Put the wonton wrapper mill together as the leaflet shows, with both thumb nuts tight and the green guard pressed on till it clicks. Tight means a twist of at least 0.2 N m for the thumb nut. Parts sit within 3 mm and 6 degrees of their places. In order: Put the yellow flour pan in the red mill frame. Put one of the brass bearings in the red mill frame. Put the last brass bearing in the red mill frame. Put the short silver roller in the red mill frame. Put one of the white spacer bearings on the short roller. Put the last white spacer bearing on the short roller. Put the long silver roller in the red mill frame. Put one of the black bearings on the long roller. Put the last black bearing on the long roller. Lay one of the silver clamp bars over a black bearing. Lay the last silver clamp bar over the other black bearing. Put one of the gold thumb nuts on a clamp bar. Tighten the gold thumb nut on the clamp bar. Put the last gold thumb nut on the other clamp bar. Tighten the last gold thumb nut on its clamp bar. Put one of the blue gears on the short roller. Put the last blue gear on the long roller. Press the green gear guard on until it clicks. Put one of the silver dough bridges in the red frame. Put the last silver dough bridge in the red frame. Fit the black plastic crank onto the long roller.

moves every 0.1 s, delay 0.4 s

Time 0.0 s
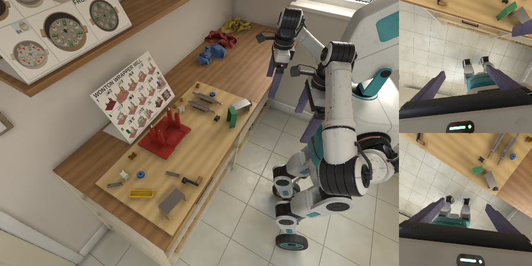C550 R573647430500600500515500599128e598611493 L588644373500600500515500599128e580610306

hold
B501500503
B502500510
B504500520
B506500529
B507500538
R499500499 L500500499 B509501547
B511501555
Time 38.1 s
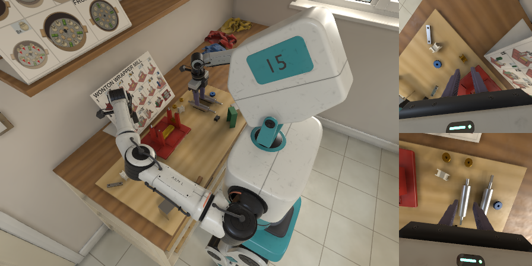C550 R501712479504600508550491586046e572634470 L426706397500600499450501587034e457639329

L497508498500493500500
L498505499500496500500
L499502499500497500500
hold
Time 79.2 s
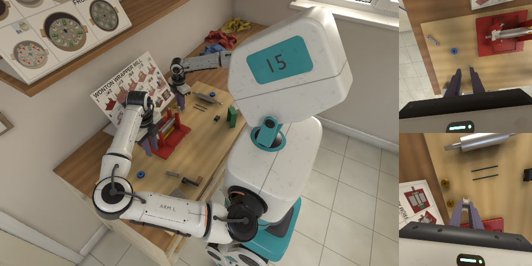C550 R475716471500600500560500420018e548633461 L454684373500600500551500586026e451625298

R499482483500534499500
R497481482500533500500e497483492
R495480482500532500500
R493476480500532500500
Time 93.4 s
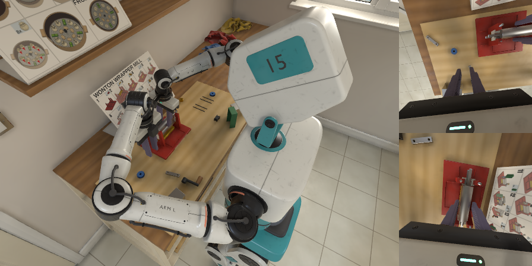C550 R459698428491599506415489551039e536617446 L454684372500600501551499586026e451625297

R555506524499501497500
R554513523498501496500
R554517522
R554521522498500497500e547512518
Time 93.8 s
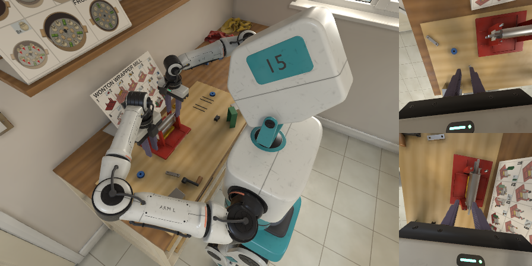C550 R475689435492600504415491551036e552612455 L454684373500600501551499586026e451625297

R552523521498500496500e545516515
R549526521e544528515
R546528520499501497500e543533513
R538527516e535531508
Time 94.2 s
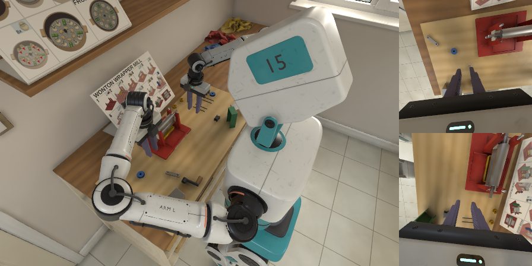C550 R499696445495600502415495552034e574617465 L454684373500600501551499586026e451625297

R529525511500500498500e525525504
R518520507500500498500
R509514504
R504509502
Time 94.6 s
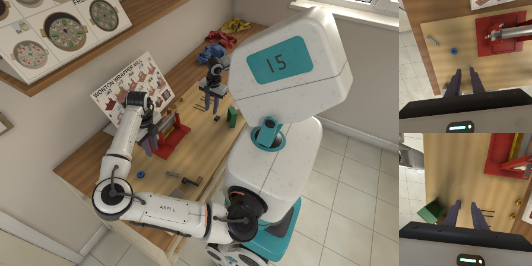C550 R517707453498600500415499553034e589627469 L454683373500600501551499586026e451625297

R501505501
R500502500
R500501500
hold
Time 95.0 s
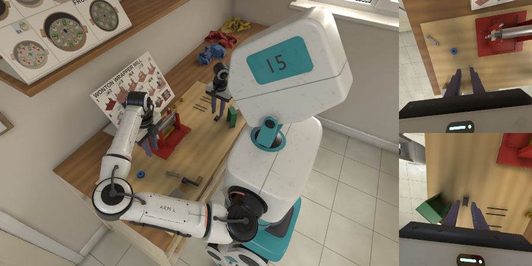C550 R524715456500600500415500553034e597635471 L454684372500600501551499586026e451625297

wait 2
R499505500
R499510500
R499511500e499508502
R499510500
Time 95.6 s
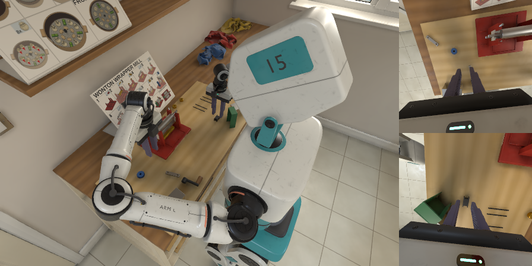C550 R524716456500600500415500553034e597635471 L454684372500600501551499586026e451625297

R500508500
R500504500
hold
hold
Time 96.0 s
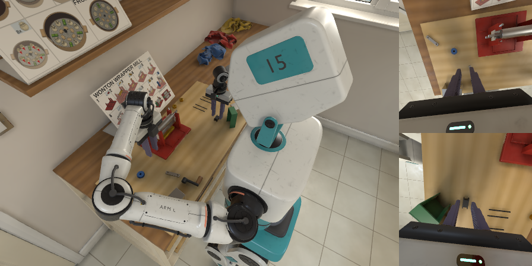C550 R524719456500600500415500553034e596637471 L454683373500600501551499586026e451625297

R500500500500500500475
hold
hold
hold
hold
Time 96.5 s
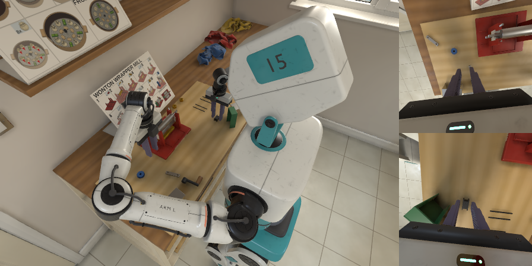C550 R524721456500600500415500553034e596638471 L454684372500600501551499586026e451625297

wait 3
R500492500500499500500 L497496496
R498481499500497500500 L493493489
R490467494500491500500 L487491477
R480458488500484500500 L480491466
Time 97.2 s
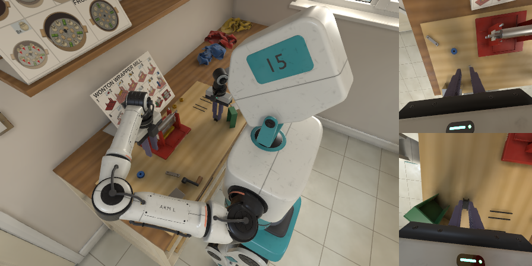C550 R524721456500600500415500553018e596638471 L454684372500600501551499586026e451625297

R467458481500478499500 L475494458499500500500
R458464475500473499500 L474498456
R452470472500468500500e448475489 L478503462
R450476471500466501500 L483506471
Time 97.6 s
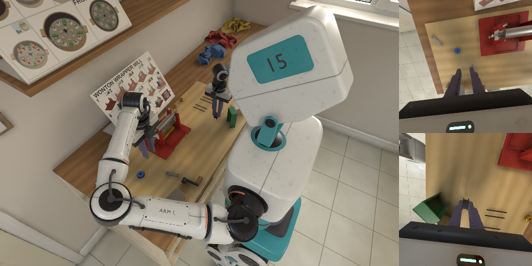C550 R522713455500600500412500547018e595635471 L450681367500600501551499586026e450625292

R449480471500466501500 L489507481e503503485
R448484471500465501500 L494507490
R447487471500465501500 L497506496499500500500
R447490470500466501500 L499504498
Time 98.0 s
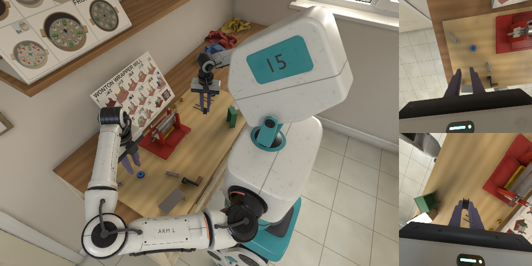C550 R502695443501600500400501501018e569623466 L439680348500600501551500586026e451629274

R446492469500468501500 L500502499
R446494470500470502500 L500501500
R450499473500476502500
R457503477500482501500
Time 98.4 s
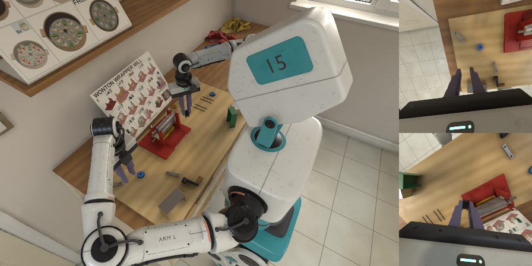C550 R479688429501600500414501450018e545621455 L436683343500600500551500586026e452630271

R471507485500489501500 L500500500
R484509493500494502500
R493509499
R498507501
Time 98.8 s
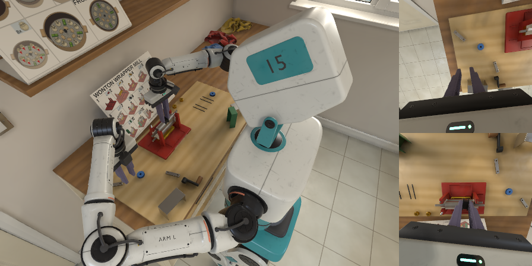C550 R458686417501600500439501421018e529623441 L436683343500600499551501586026e452630271

R499506501
R500505501
hold
hold
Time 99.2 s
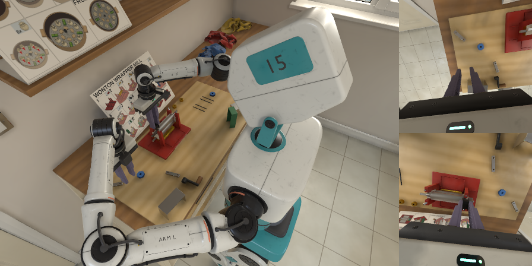C550 R450690412500600500449500414018e522627433 L436683343500600499551501586026e452630271

hold
hold
hold
R500503500
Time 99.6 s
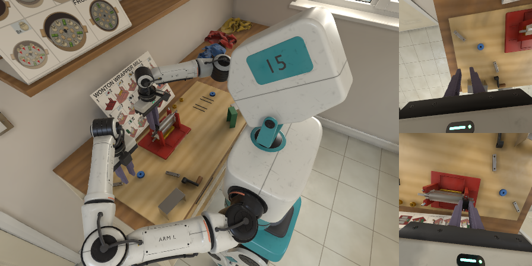C550 R450691413500600500449500414018e522628434 L436683343500600500551501586026e452630271

R500506500501500500500
R500508501
R500509500
R500509500
R500508500
R500506500
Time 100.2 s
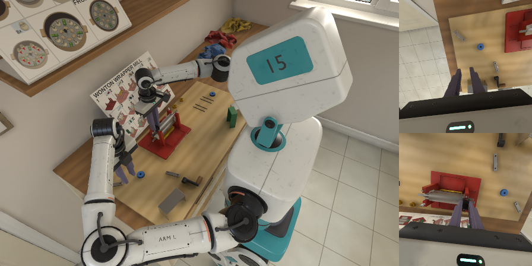C550 R450694413500600501449501414018e522629434 L436683343500600500551500586026e452630271

R500504500
hold
hold
hold
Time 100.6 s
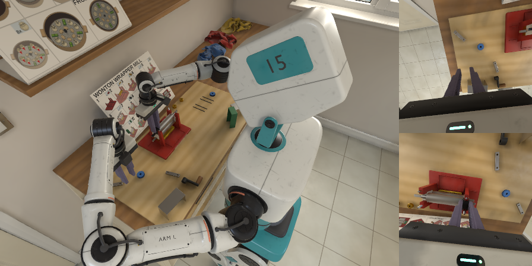C550 R450697413500600501449500414018e522630434 L436683343500600500551501586026e452630271

R500500500500500500515
R500500500500500500508
hold
hold
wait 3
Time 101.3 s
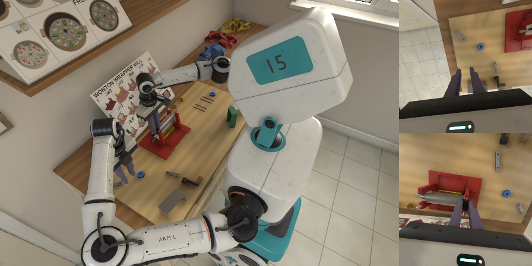C550 R450698413500600501449500414022e522630435 L436683343500600500551501586026e452630271

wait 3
R500492500
R502483501500497500500
R513473506500487500500
R525468511500478499500
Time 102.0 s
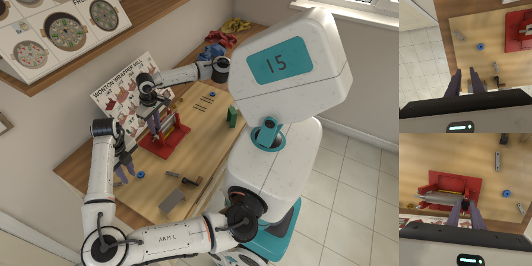C550 R450698413500600501449500414026e522630435 L436683343500600500551501586026e452630271

R535474515500472499500e529483528
R540485518499468499500
R540493519499466499500
R538498517500466499500
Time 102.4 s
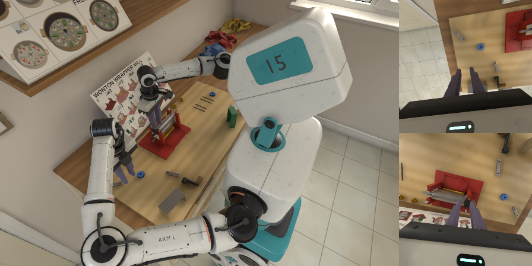C550 R455687415500600501465501406026e526625439 L436683343500600500551500586026e452630271

R537502516500466499500
R536504516499466499500
R536506516499466499500
R535508515500467499500
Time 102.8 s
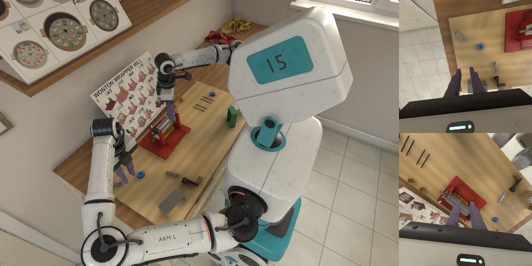C550 R473682423500600501515501401026e541623453 L436683343500600500551500586026e452630271

R535511515500467499500e532509517
R535514516500466499500
R536519516500466499500
R535523515500468499500
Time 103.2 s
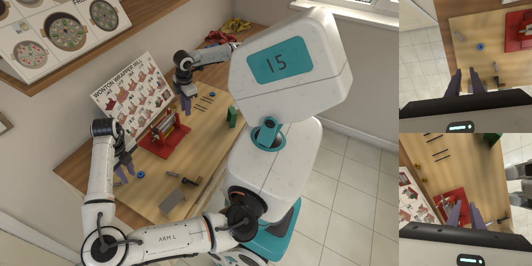C550 R489685430499600500563501422026e556627463 L436683343500600500551500586026e452630271

R530526513500473499500
R523528510500478499500
R513524506500485499500
R506517503500491499500
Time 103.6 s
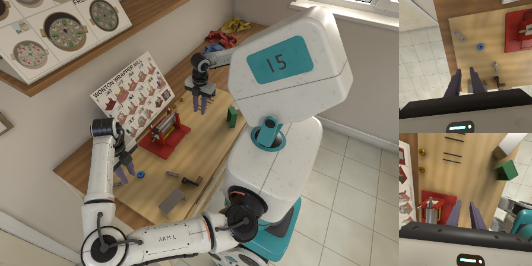C550 R504693437499600500593501463026e572634470 L436683343500600500551500586026e452630271

R502510501500495500500
R501506500500498500500
hold
hold
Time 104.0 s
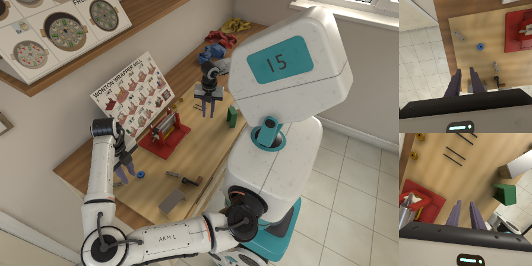C550 R511703440500600500599500488026e579639472 L436683343500600500551500586026e452629271

hold
hold
hold
B500500505
B500500519
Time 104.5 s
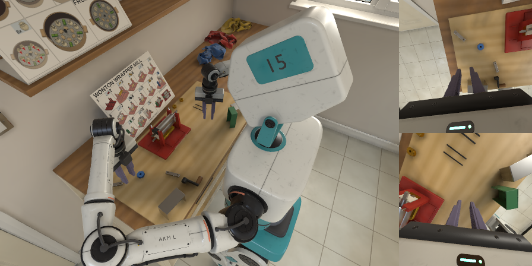C550 R512705440500600500599500489026e579640472 L436683343500600500551501586026e452629271

R499500499500499500500 B500500537
L499501498 B500500550
R499500499 B500500554
B500500549
B500500536
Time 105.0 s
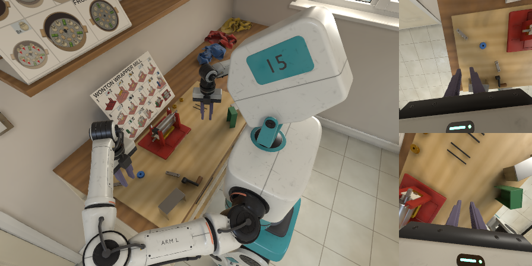C550 R505705437500600500600500496026e571640473 L436683336500600499546501589026e456629265

L501499501 B500500517
R501501501 L500499502
hold
hold
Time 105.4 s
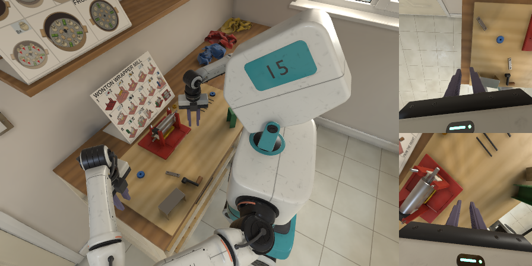C550 R492705427500600500600500510026e554640472 L437684318500600500534500594026e466630252

hold
R505494503
R512487509
R523479518
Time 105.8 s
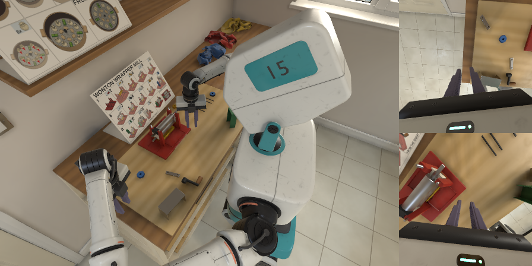C550 R491705427500600500599500511026e551640472 L438683316500600500532500595026e468629249

R535474525
R542471530
R545471533
R547474534
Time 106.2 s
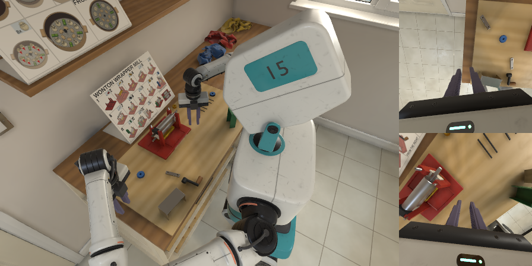C550 R497700431500600500599500511026e558639474 L438683316500600500532500595026e468629249

R546477532
R531485522
R514494511
R506498505
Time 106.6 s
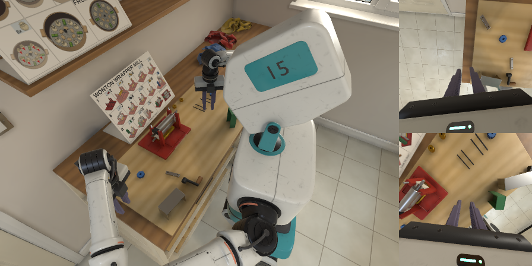C550 R516687445499600500599501511026e582642475 L438683316500600500532500595026e468630249

R506498504
R507498505
R506498505
R506498505
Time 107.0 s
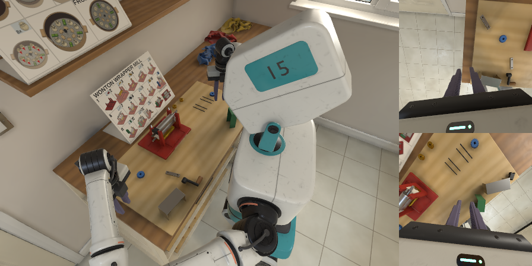C550 R525683451500600500599500511026e590645474 L438683316500600500532500595026e468630249

R506497504
R506497504
R506498504
R506499504
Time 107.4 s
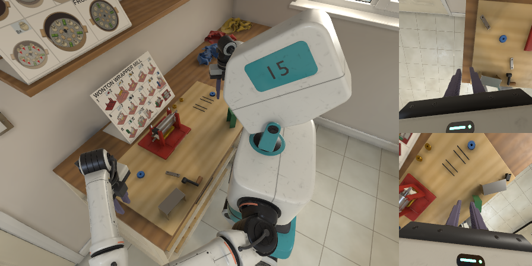C550 R528682453500600500599500511026e593646473 L438683316500600499532500595026e468629249

R506498505
R506497505e506500498
R506497505e509495497 Le501498500
R506498505e509494497 Le501499500
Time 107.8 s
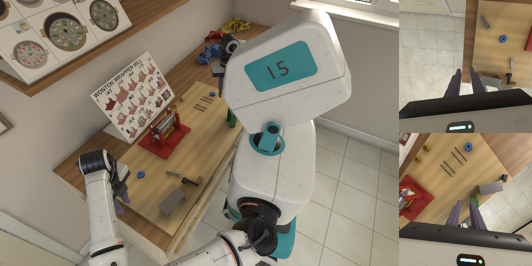C550 R531681455500600500599500511026e596647472 L438683316500600500532500595026e468629249

R510498507e512496494
R526494519e531495487
R543493532e550489475
R551499536e557479464
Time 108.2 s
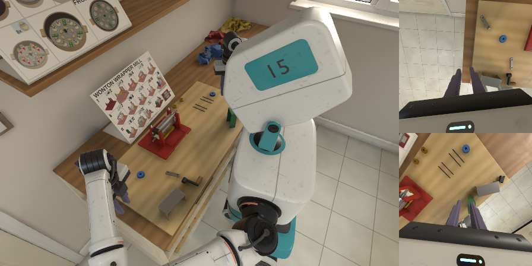C550 R533680457500600500599500511026e599646471 L438683316500600499532501595026e468629249

R551507536e553471457
R546519534e543466455
R542531531e530472461
R534543525e519489474
